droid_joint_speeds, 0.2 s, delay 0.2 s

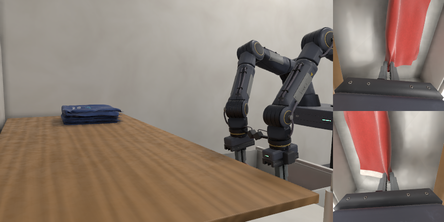R joints -9 80 2 63 -25 52 -57, 541 -48 746, -15 1 -99, 99 -6 -15, 8. L joints -15 80 -30 64 14 50 -96, 553 153 746, -16 1 -99, -98 6 16, 7. Torso joints 569. Base. Camera 1332 757 1086, -49 -87 -12, -87 49 1

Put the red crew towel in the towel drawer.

[-0.02, 0.09, -0.08, 0.00, -0.08, -0.25, 0.08, 0.96, 0.04, 0.10, 0.03, -0.03, 0.01, -0.21, 0.00, 0.94, 0.000, 0.000, 0.000, 0.00]
